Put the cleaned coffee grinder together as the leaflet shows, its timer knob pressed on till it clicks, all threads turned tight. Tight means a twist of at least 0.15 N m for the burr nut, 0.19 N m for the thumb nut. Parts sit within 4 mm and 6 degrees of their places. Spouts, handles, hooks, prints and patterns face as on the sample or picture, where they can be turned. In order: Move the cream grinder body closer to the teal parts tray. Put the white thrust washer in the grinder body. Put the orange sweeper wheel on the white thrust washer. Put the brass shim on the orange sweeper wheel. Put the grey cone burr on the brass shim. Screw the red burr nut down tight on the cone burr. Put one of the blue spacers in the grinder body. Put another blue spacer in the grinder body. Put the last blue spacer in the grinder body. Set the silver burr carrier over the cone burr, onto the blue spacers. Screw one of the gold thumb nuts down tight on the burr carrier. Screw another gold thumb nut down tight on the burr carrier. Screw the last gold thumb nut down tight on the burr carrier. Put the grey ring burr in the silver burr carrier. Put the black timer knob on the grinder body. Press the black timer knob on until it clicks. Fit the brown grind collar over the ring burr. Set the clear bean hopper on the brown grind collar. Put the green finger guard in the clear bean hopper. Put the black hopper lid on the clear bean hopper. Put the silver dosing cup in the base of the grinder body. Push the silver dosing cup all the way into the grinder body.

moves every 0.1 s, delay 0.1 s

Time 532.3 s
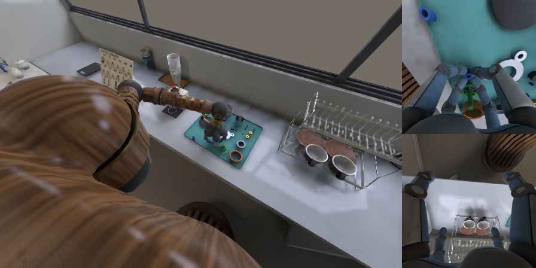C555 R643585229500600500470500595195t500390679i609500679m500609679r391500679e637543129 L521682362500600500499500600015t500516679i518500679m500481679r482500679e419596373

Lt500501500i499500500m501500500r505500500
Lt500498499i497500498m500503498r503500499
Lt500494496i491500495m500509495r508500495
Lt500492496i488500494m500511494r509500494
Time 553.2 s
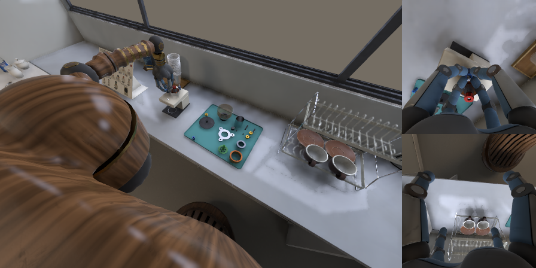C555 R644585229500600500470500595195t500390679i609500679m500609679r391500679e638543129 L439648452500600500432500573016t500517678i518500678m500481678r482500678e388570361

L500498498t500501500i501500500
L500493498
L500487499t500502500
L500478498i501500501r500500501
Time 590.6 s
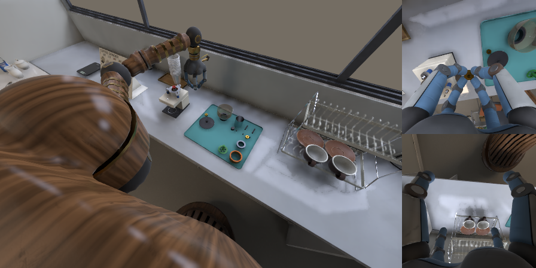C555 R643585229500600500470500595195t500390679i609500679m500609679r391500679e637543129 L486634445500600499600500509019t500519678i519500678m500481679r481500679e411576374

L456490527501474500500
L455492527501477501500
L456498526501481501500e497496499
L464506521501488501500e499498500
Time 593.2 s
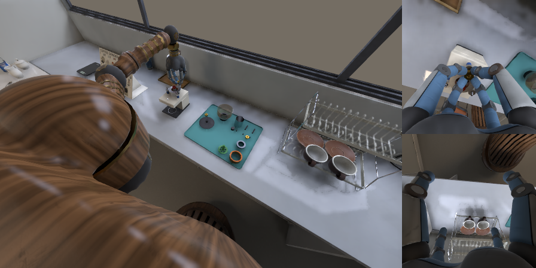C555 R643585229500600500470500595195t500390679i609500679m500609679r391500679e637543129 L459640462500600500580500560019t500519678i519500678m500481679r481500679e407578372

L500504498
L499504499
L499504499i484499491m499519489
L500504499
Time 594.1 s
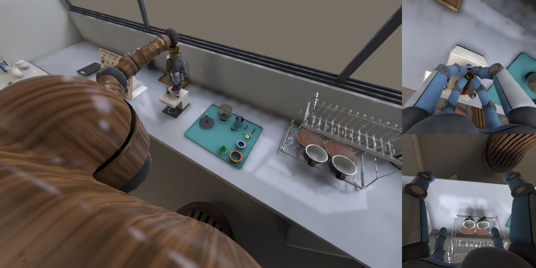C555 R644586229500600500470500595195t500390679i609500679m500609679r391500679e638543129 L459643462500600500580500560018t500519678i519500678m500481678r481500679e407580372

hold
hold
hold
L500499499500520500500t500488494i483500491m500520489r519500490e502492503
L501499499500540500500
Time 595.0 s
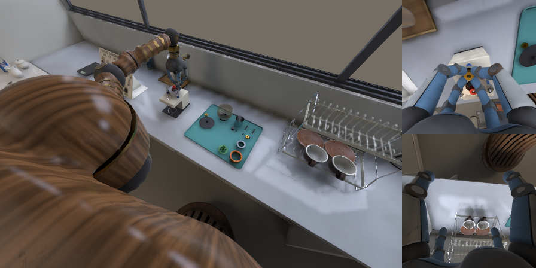C555 R644585229500600500470500595195t500390679i609500679m500609679r391500679e638543129 L459643462499600500598500481018t500519678i519500678m501481679r481499679e407576372

L501500499500547499500e501496501
L501500499500546499500
L500499499500546500500
L501500499500547500500e502496501
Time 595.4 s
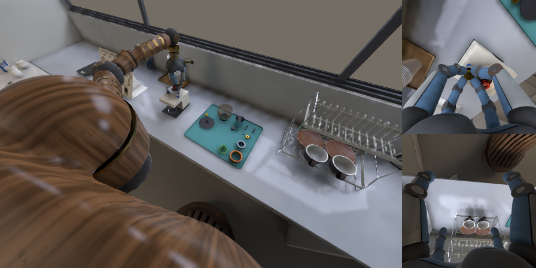C555 R644585229500600500470500595195t500390679i609500679m500609679r391500679e638543129 L460642462500600500561500421018t500519678i519500678m500481679r481500679e406574372

L501500498500547500500
L501500498500546500500
L501500498500546500500e502496502
L501500498500547500500
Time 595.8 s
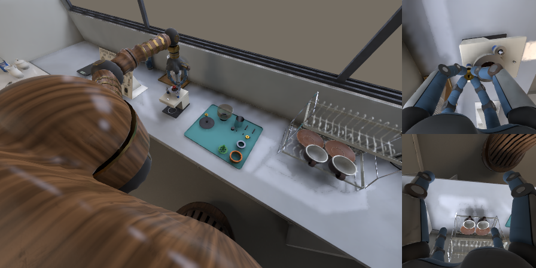C555 R644585229500600500470500595195t500390679i609500679m500609679r391500679e638543129 L460643462499600500494500400018t500519678i519499678m500481679r481500679e406572372

L500500498499547500500
L500500498499546499500e503498502
L500500498500546499500
L500500498500547500500
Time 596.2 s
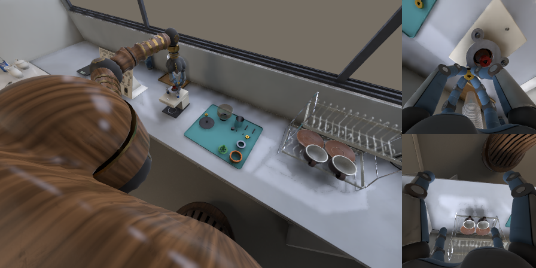C555 R644586229500600500470500595195t500390679i609500679m500609679r391500679e638543129 L459643462500600500429500429018t500519678i519500678m500481679r481500679e406572372

L500500498500547500500e503498502
L500500498500546500500
L500500498500546500500e503497503
L500500498500546500500
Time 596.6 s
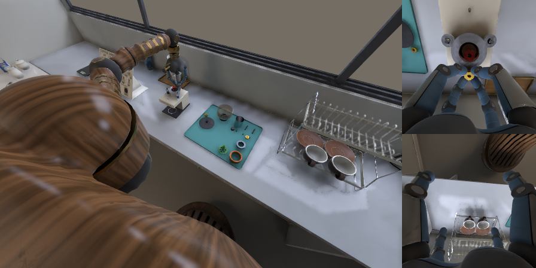C555 R644585229500600500470500595195t500390679i609500679m500609679r391500679e638543129 L459643462500600500400500494018t500519679i519500678m500481679r481500679e406570372

L500500498500547500500
L500500498500547500500t500488493i483500491m501520488r520499488e502499501
L500500498500546500500
L500500499500546500500e504497503
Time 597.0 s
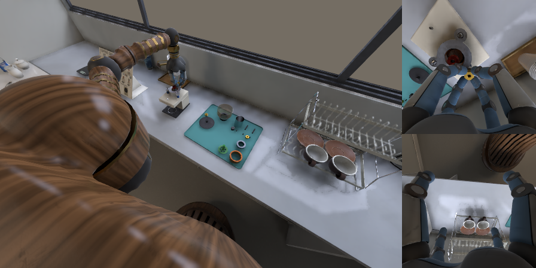C555 R644585229500600500470500595195t500390679i609500679m500609679r391500679e638543129 L460643462500600500421500561018t500520679i519500679m501482678r481500679e406570372

L499499499500547500500
L499499499500547500500r518500489
L499500499500546500500e502498501
L499500499500546500500t500491495i487500493m499514492r513500493
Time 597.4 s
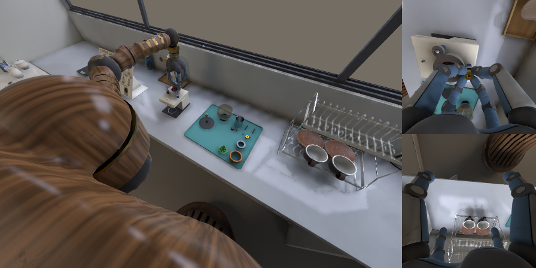C555 R644586229500600500470500595195t500390679i609500679m500609679r391500679e638543129 L459643462500600500481500598018t500519678i520500679m501482678r482500678e406569373

L499500499500546500500t500497499i496500498m500504498r504500498
L500500499500545500500t500501500i501500500m500499500r499500500e503498502
L500500499500531500500t500502500i501500500r499500500
Lt500502500i502500500m500499500r499500500
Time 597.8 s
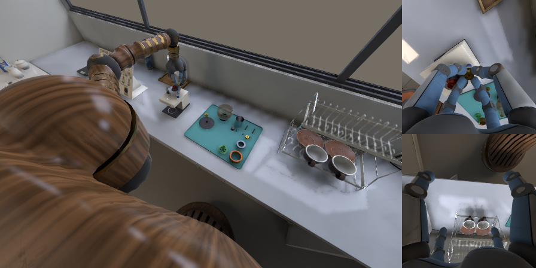C555 R644585229500600500470500595195t500390679i609500679m500609679r391500679e638543129 L459643462499600500541500591022t500521679i521500679m501480679r480500679e406568373

Lt500502500i502501500m501498500r498500500
Lt500503500i503501500m501496500r497500500
Lt500502500m501496500
L499499499500497500500m501496500
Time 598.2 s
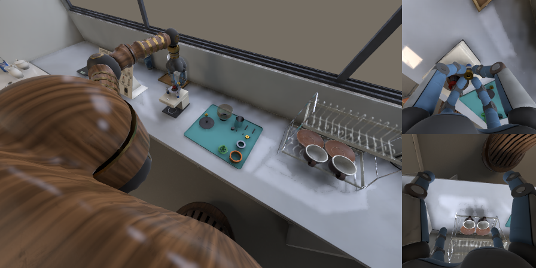C555 R644585229500600500470500595195t500390679i609500679m500609679r391500679e637543129 L459643462500600500542500591026t500524679i524501679m501479678r477500679e406568373

L499498499500480500500m501495501
L500497498500462500500e503500502
L500496498500455500500r499500500
L500495499500454501500i500499500m499500501r498500500
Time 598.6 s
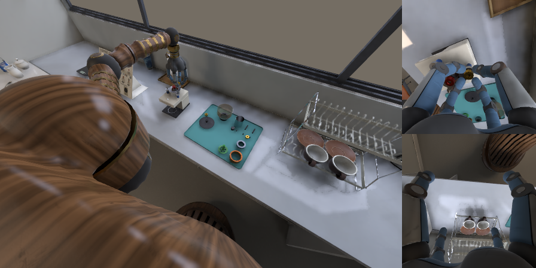C555 R643585229500600500470500595195t500390679i609500679m500609679r391500679e637543129 L460641462500600499496501600030t500524679i525501679m502474678r476500679e406567373

L500496499500454501500t500501500e505500502
L500498499500454501500m499501500e504498501
L500499499500453501500
L500500499500453501500e506502504
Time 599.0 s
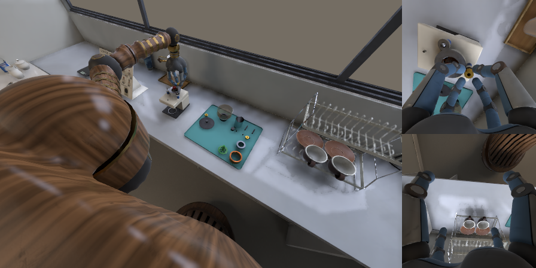C555 R643586229500600500470500595195t500390679i609500679m500609679r391500679e638544129 L459643462499600498431500572031t500525679i525500679m500475679r475500679e407569373

L500498499500454501500
L500498499500454501500e505499503
L500499499500454501500
L499499499500454502500
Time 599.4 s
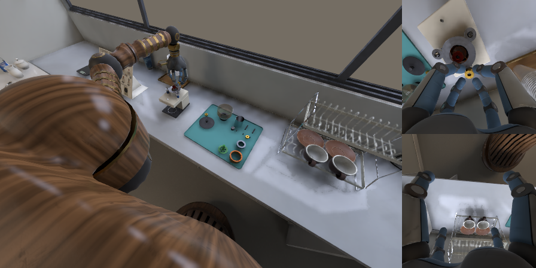C555 R644585229500600500470500595195t500390679i609500679m500609679r391500679e637543129 L460641462499600498400499509031t500525679i525500679m500475679r475500679e408568374

L499499498500453502500e505503502
L500499499500453502500
L500499499500454502500e505501501
L500500499501454502500
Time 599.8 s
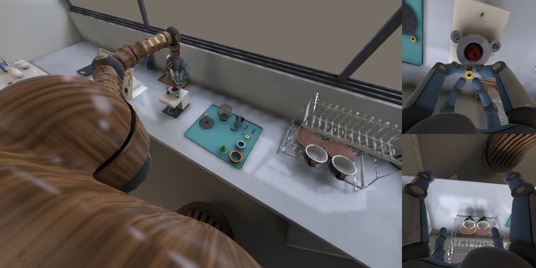C555 R643586229500600500470500595195t500390679i609500679m500609679r391500679e637544129 L460642462498600496420496441031t500525679i525500679m500475679r475500679e409570374

L499499499501454502500e503500501
L500499498500454502500
L500498499501454502500
L500500499501454502500e504501502
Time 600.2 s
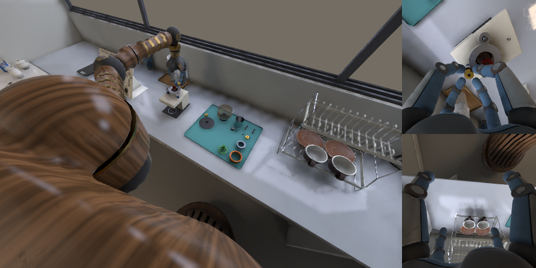C555 R643586229500600500470500595195t500390679i609500679m500609679r391500679e637544129 L460642462497600496478495402031t500525679i525500679m500475679r475500679e410571374

L499500499501453502500
L499499499501453503500
L500499499501454503500e506500503
L500499499501454503500
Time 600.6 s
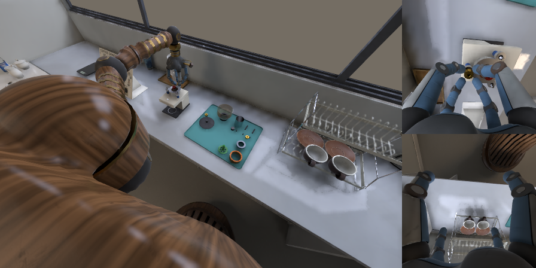C555 R643585229500600500470500595195t500390679i609500679m500609679r391500679e637543129 L459642462496600495548497413031t500525679i525500679m500475679r475500679e411571375

L500498499501454503500
L500500499501454503500e505503501
L500502499502454503500
L499501499502454503500e503502501
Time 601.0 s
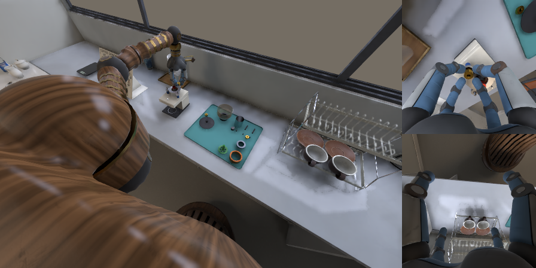C555 R643585229500600500470500595195t500390679i609500679m500609679r391500679e637543129 L460642462496600494594502466031t500525679i525500679m500475679r475500679e412572375

L499502498501454503500
L500501499501453503500t500497500i496500500m500504500r504500500
L500501499502453504500t500495500i494500500m500505500r505500500e505503502
L499501499502455504500t500495500i494500500m500505500r506500500
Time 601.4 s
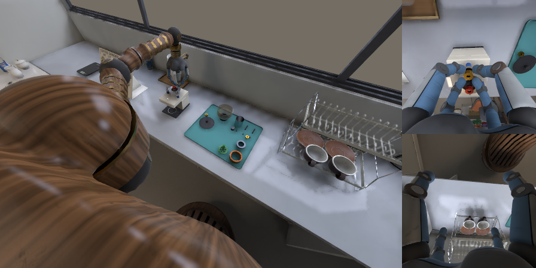C555 R643585229500600500470500595195t500390679i609500679m500609679r391500679e637543129 L460643462496600493593507537025t500523679i522500680m500478679r477500679e413573375

L500500498501470502500t500495500i494500499m500506500r506500500
L500500498500489501500t500499500i497500499m499502499r502500499
Lt500496497i491499495m499508495r507501496
Lt500491494i483499490m499515491r514501491
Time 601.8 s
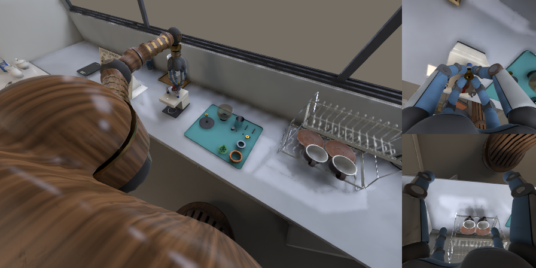C555 R643585229500600500470500595195t500390679i609500679m500609679r391500679e637543129 L459643462495600492579508560021t500520679i520501680m501480679r480500679e413574376

L500499498500502500500t500487493i479499488m499520489r519501489
L500498498500516499500m499519489e502496502
L500498498499535497500
L500498498498545496500m500518490r518500490e503497502
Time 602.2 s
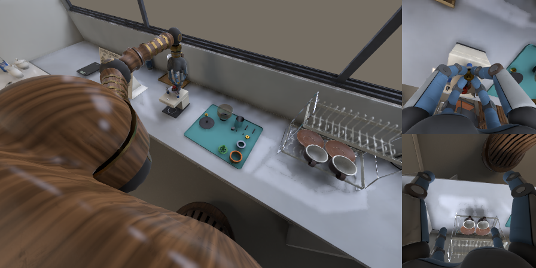C555 R643585229500600500470500595195t500390679i609500679m500609679r391500679e637543129 L459644462495600493593507537019t500519678i519500679m500481678r481500678e413574375

L500498498497546496500
L500499498498546497500e503496502
L500498498498547497500
L500498498498547496500
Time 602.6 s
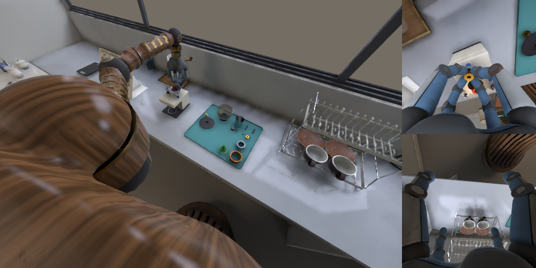C555 R643585229500600500470500595195t500390679i609500679m500609679r391500679e637543129 L459644462495600493594502466019t500519678i519500679m500481678r481500678e412572375

L500499498497546496500e504498502
L500498498497546497500
L500498498498546497500e504496503
L500499498498546496500
